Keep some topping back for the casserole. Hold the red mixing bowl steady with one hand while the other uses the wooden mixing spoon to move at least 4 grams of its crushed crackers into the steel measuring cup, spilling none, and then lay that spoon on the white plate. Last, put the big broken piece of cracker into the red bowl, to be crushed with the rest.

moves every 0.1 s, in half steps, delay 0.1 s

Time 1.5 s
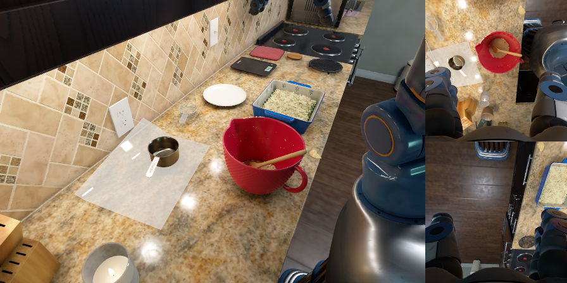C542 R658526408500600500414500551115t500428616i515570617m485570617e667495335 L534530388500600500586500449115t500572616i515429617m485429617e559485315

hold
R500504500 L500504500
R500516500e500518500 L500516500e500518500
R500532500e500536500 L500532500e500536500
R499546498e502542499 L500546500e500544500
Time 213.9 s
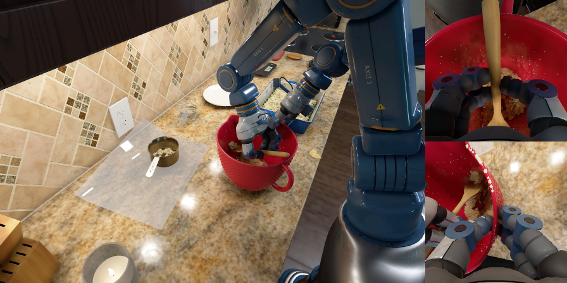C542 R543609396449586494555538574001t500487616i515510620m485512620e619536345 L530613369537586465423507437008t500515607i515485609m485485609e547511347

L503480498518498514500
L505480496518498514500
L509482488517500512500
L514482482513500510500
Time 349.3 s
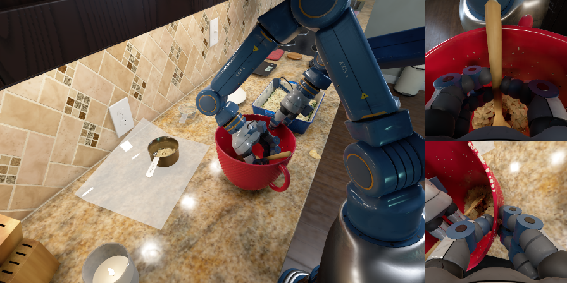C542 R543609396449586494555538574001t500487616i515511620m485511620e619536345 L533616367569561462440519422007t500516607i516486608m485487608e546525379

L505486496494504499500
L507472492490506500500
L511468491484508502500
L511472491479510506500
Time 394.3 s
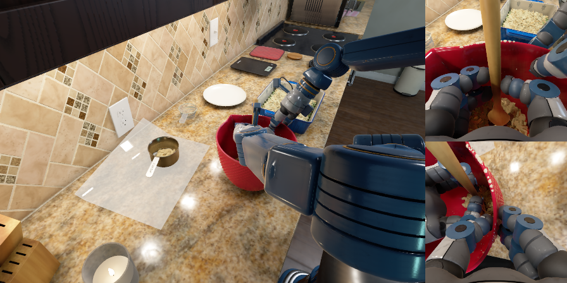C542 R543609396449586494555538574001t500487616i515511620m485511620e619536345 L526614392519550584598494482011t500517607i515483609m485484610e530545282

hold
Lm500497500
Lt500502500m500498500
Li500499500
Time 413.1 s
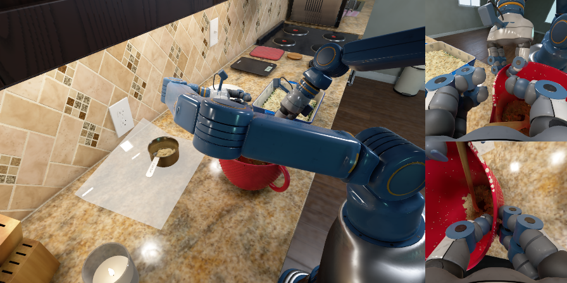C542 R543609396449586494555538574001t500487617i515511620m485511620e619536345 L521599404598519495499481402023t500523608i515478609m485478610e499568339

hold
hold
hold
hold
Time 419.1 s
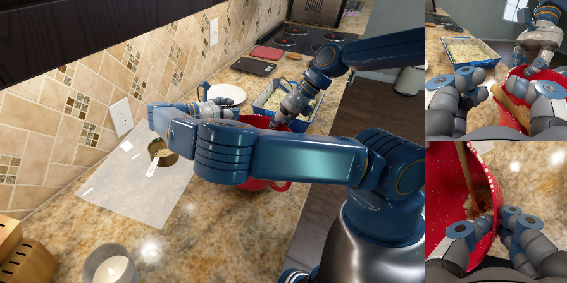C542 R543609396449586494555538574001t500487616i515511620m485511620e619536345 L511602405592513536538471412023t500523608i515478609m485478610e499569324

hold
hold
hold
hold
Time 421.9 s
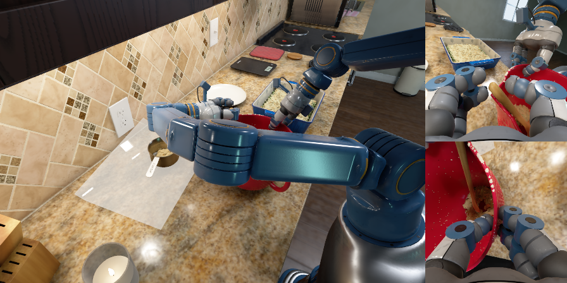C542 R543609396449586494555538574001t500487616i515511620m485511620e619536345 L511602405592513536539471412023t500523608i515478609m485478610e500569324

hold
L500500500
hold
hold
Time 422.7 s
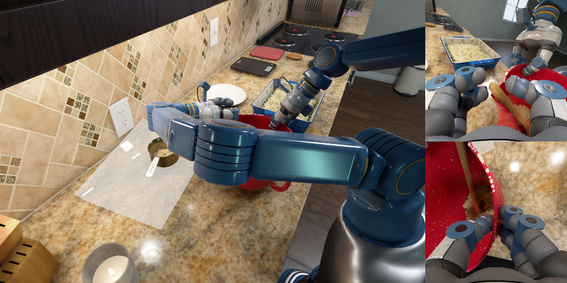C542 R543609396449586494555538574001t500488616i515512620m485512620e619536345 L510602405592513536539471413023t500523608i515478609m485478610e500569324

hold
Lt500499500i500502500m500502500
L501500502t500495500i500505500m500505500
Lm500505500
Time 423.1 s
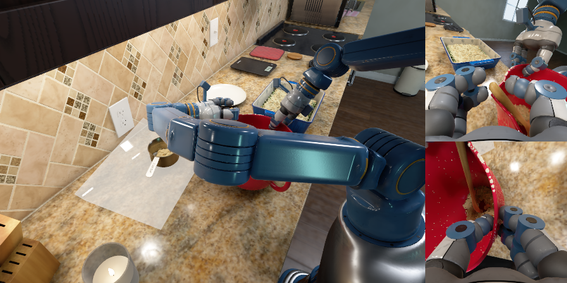C542 R543609396449586494555538574001t500488616i515512620m485512620e619536345 L510602405592513536539471413022t500523608i515478609m485478610e500569324

Lt500495500i500505500m500505500
Lt500495500i500505500m500506500
Lt500495500i500505500m500506500
Lt500499500i500501499m500501499
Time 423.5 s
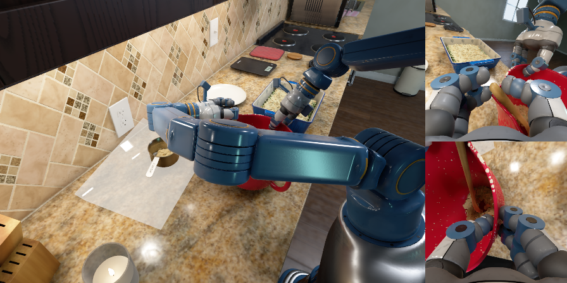C542 R543609396449586494555538574001t500488616i515512620m485512620e619536345 L511602405592513536538471413012t500518608i515484610m485484610e499569324

Lt500499499i500501499m500502498
Lt500498497i500502498m500503497
Lt500496496i500503497m500504496
Li500504497m500505496
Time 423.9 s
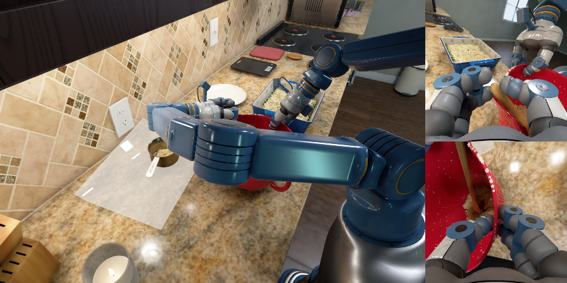C542 R543609396449586494555538574001t500488616i515512620m485512620e619536345 L511602405592513536538471412007t500515607i515486609m485485609e499569324

Lt500496498
Lt500497498m500505497
Lt500497498
Ri500496499m500496499 Lt500498499i500501500
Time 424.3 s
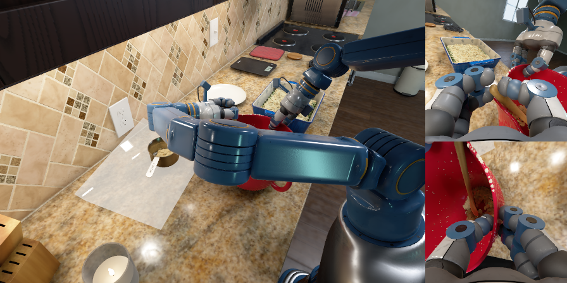C542 R543609396449586494555538574001t500488616i515512620m485512620e619536345 L511602405592513536538471412003t500513605i515489606m484486608e499569324

Lm501504498
hold
hold
L500492503501498502500m501504498
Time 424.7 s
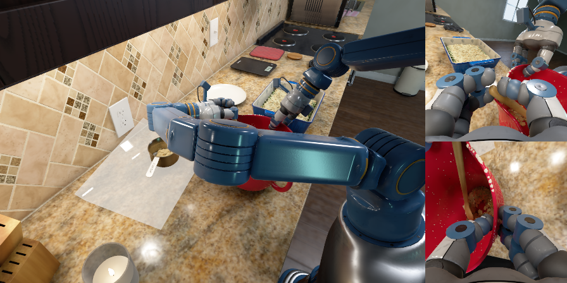C542 R543609396449586494555538574001t500487616i515511620m485512621e619536345 L511602405592513536539471412002t500513605i515490606m484487608e499569324

L500484503504498502500
L508476491510498503500t500499500i500500501m501503499
L516470478515498506500t500501502i500498502m501501500
L523464464522498508500
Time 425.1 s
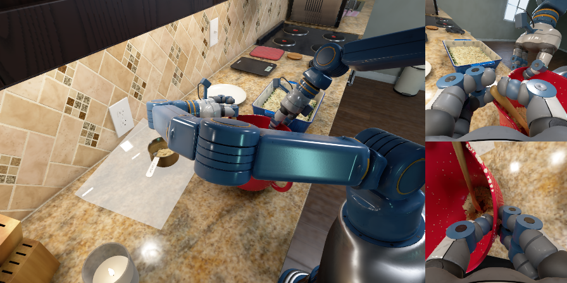C542 R543609396449586494555538574001t500487616i515511620m485511621e619536345 L511599405592513538540474412002t500513605i515490606m484488608e500567322

L526462459527500509500
L526466455531502511500
L523472454534504511500
L523476454535508513500t500499499
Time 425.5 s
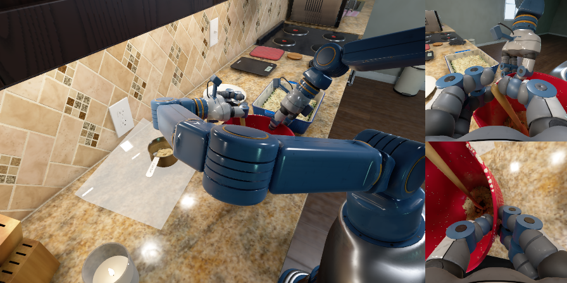C542 R543609396449586494555538574001t500487616i515511620m485511621e619536345 L516592396590513541542495409004t500514607i515489608m485487609e504563310

L523478454535508513500t500498499i500501500m501502499
L523478454534508511500
L520478454534508511500t500498499
L520482454534510511500t500499499e518510461
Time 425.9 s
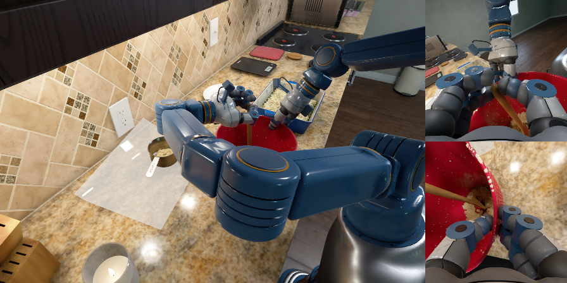C542 R543609396449586494555538574001t500487616i515511620m485511621e619536345 L521587386591510539536524410003t500514607i515489608m485487609e508564299

L520486454534510511500t500500501i500499500e517512464
L516492455536510510500e518504468
L513500452536512510500e516500475
L510506451533512510500t500499500i500500501m501502500e514496482
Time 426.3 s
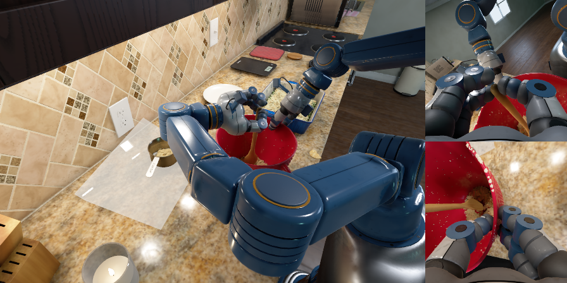C542 R543609396449586494555538574001t500487616i515511620m485511621e619536345 L525584376593509535527550418003t500514608i515489608m485487609e512566290

L508512451533512510500e515490483
L506516452533514510500e512496486
L506518452533516510500e509502488
L504518454533514510500e509502488
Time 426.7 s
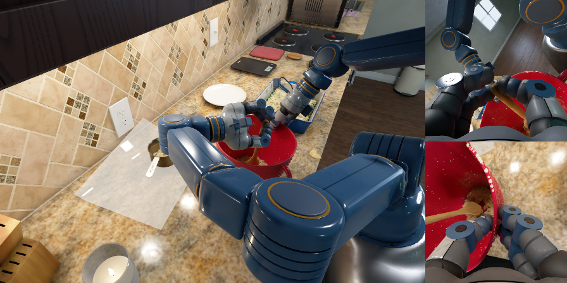C542 R543609396449586494555538574001t500487616i515511620m485511621e619536345 L527586365596508528515572432003t500514608i515488609m485488610e516565286

L503518455530514509500e510500487
L503516462526512508500t500499499m501502500e508496491
L504512469522510506500e508490494
L503508478516508505500i500500501e506488498
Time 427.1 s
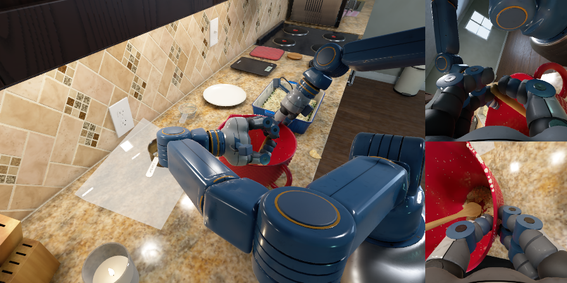C542 R543609396449586494555538574001t500487616i515511620m485511621e619536345 L528590355597508521504586449003t500514608i515489609m484488610e518565283

L501506484511504504500e504492499
L501504492e503496498
L500500497501502502500e500498500
Le498500501
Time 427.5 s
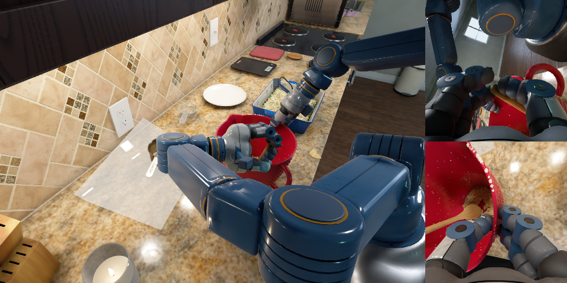C542 R543609396449586494555538574001t500487616i515511620m485511621e619536345 L528592351598509518500590457003t500514608i515488610m484488611e519563282

hold
L501500502
hold
hold
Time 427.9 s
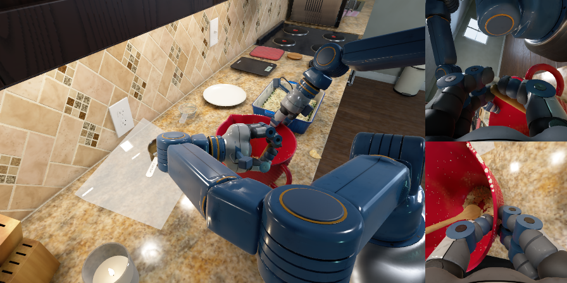C542 R543609396449586494555538574001t500487616i515511620m485511621e619536345 L528592351598510517499590457003t500514608i515488610m484488611e519563283

hold
hold
hold
hold
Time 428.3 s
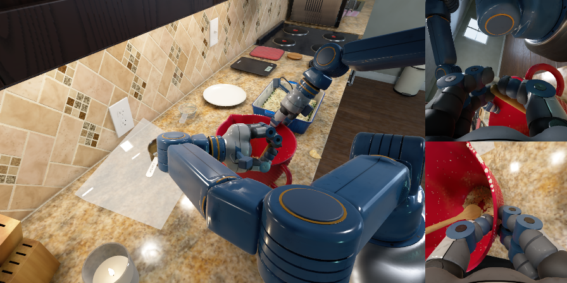C542 R543609396449586494555538574001t500487616i515511620m485511621e619536345 L528592351598509517499590457003t500514608i515488610m484488611e519563283

hold
hold
hold
hold
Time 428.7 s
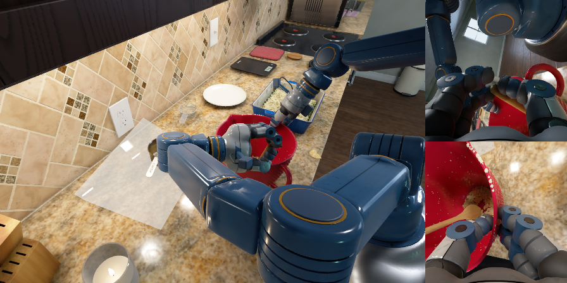C542 R543609396449586494555538574001t500487616i515511620m485511621e619536345 L528592351598509517499590457003t500514608i515488610m484488611e519563283

L500502497506498501500e505498496
L502506493511494501500e508496494
L503508490516492501500e515492486
L501510489520490500500e515492486
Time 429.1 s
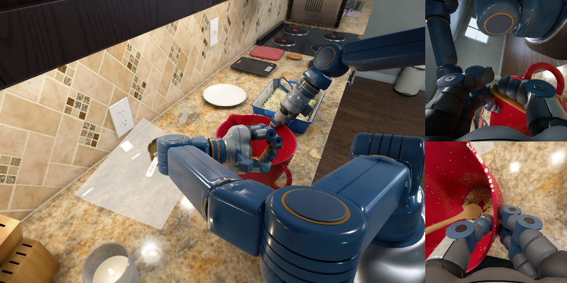C542 R543609396449586494555538574001t500487616i515511620m485511621e619536345 L528593351598509520499592461003t500514608i515488610m484488611e520563282

L503516488521490501500e514492489
L504518489520490502500e513494490
L505518494517492502500e508500491
L506520498513494500500e504502495
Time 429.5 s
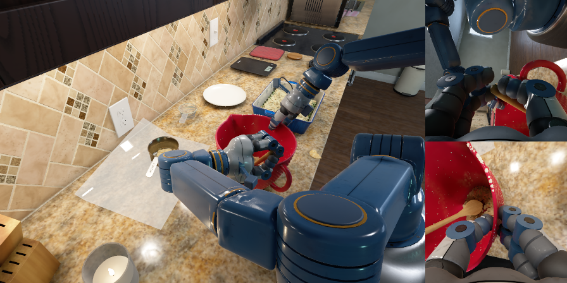C542 R543609396449586494555538574001t500487616i515511620m485511621e619536345 L529596348596506528501597475003t500514608i515488610m484488611e523561279

L506520498508494501500e504504495
L504516499507496502500e504504495
L503508500504498502500e502500499
Le500498500
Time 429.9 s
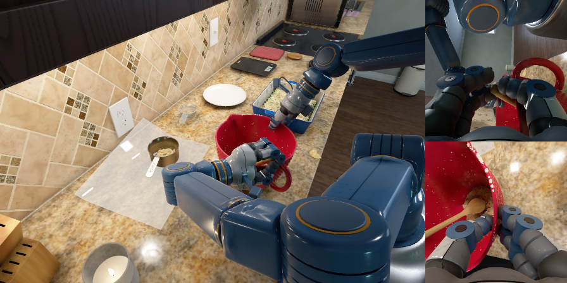C542 R543609396449586494555538574001t500487616i515511620m485511621e619536345 L530600348594504533501599483003t500514608i515488610m484488611e524562278

L500500500
hold
hold
hold
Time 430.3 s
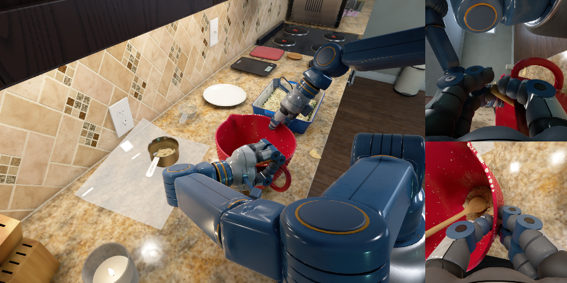C542 R543609396449586494555538574001t500487616i515511620m485511621e619535345 L530600348594504533501599483003t500514608i515488610m484488611e524562278

hold
hold
hold
hold
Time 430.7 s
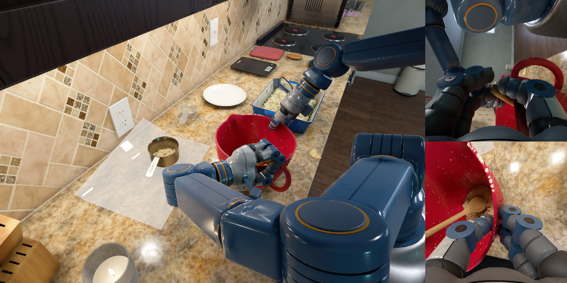C542 R543609396449586494555538574001t500487616i515511620m485511621e619536345 L530600348594504533501599483003t500514608i515488610m484488611e524562278

hold
hold
hold
hold
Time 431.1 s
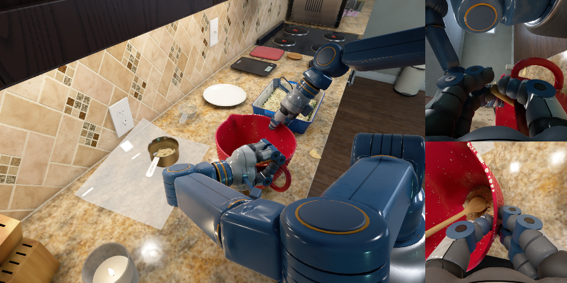C542 R543609396449586494555538574001t500487616i515511620m485511621e619536345 L530600348594504533501599483003t500514608i515488610m484488611e524562278

hold
hold
hold
Rt500505497i501497498m499497498
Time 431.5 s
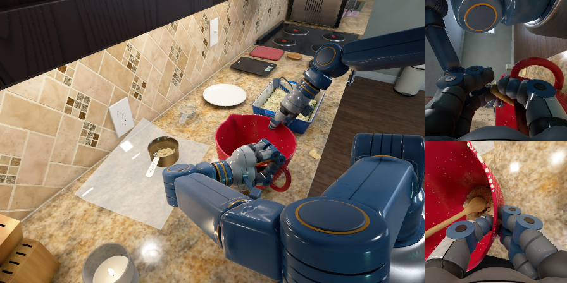C542 R543609396449586494555538574001t500487616i515511620m485511621e619536345 L530600348594504533501599483003t500514608i515488610m484488611e524562278

hold
hold
hold
hold
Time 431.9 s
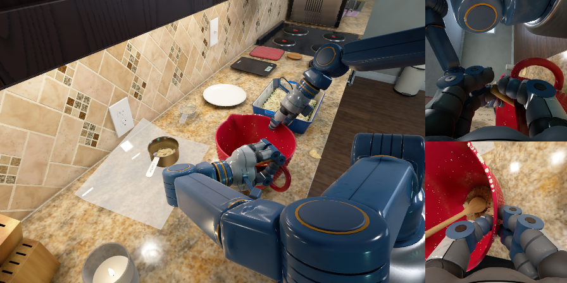C542 R543609396449586494555538574001t500487616i515511620m485511620e619536345 L530600348594504533501599483003t500514608i515488610m484488611e524562278

hold
hold
hold
hold
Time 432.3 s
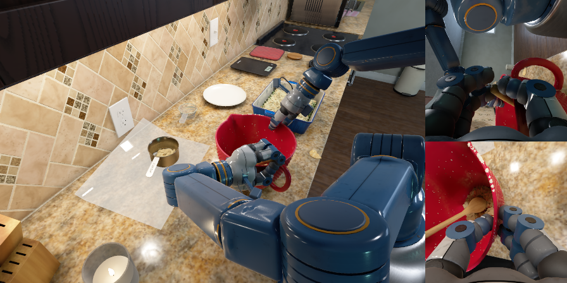C542 R543609396449586494555538574001t500487616i515511620m485512620e619536345 L530600348594504533501599483003t500514608i515488610m484488611e524562278

hold
hold
hold
hold
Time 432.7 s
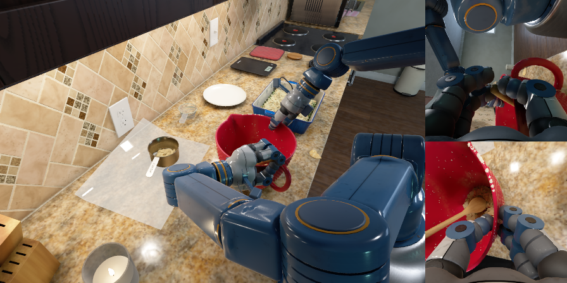C542 R543609396449586494555538574001t500487616i515511620m485512620e619536345 L530600348594504533501599483003t500514608i515488610m484488611e524562278

hold
hold
Lt499500500m501501499
Lm500501500
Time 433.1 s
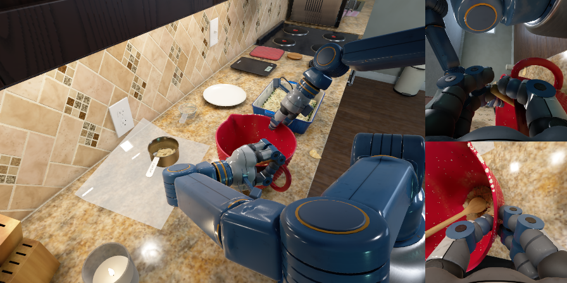C542 R543609396449586494555538574001t500487616i515511620m485512620e619536345 L530600348594504533501599483003t500514608i515488610m484488611e524562278

Li500499500m500500499
Ri500496498m501496498 Lt500501500i500498499m500498499
Lt500502500i500497500m501497499
Lt500503500i500496500m501496499
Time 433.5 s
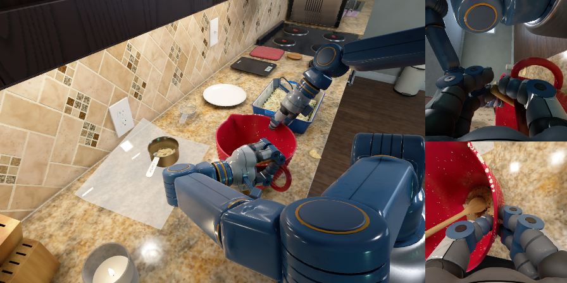C542 R543609396449586494555538574001t500487616i515511620m485512620e619536345 L530600348594504533501599483005t500514608i515488609m483487610e524562278

Lt500505500i500495500m501494500
Lt500509500i500491500m501491500
Lm501493500
Lt500505500
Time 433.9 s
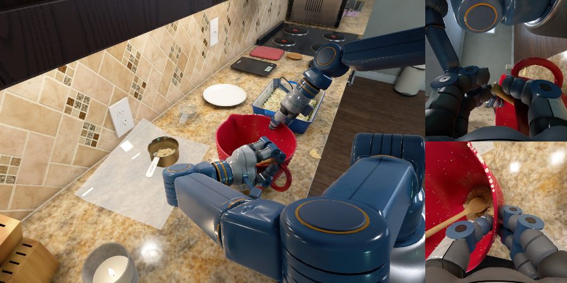C542 R543609396449586494555538574001t500487616i515511620m485512620e619536345 L530600348594504533501599483017t500521608i515482609m484481610e524562278

hold
hold
hold
hold
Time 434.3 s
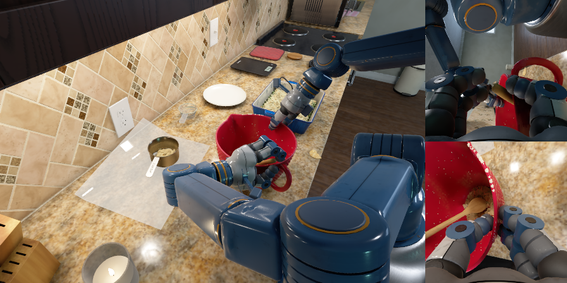C542 R543609396449586494555538574001t500487616i515511620m485512620e619536345 L530600348594504533501599483024t500524608i515478609m485478610e524562278

hold
hold
hold
L507486489
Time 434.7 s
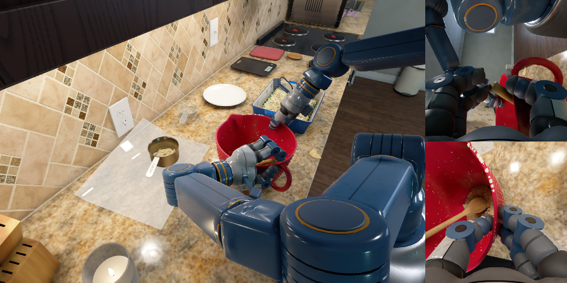C542 R543609396449586494555538574001t500487616i515511620m485512620e619536345 L530600348594504533501599483024t500524608i515477609m485477610e524562278

L514468479
L514460479494502505500
L511460484487506513500
L505470494482510519500e517438522
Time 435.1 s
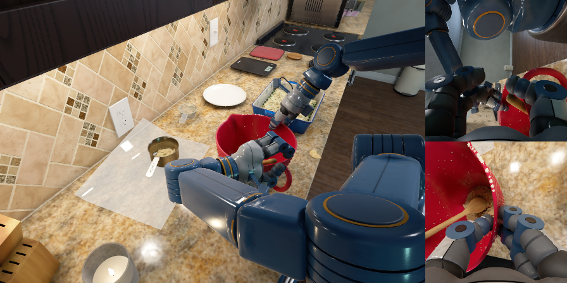C542 R543609396449586494555538574001t500487616i515511620m485512620e619536345 L533594344595508531498598480024t500524608i515477609m485477610e528557276

L500482503479512522500e509440534
L496490508477512523500
L495490509477512526500
L495490509477514526500
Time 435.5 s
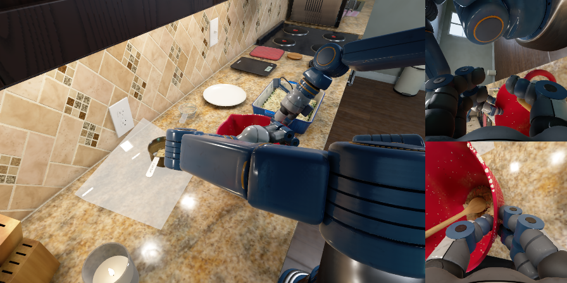C542 R543609396449586494555538574001t500487616i515511620m485512620e619536345 L533590345594529520479592466024t500524608i515477609m485477610e531544282

L497490510477514526500
L497490510478514524500
L496490508478512524500
L496490508477512526500
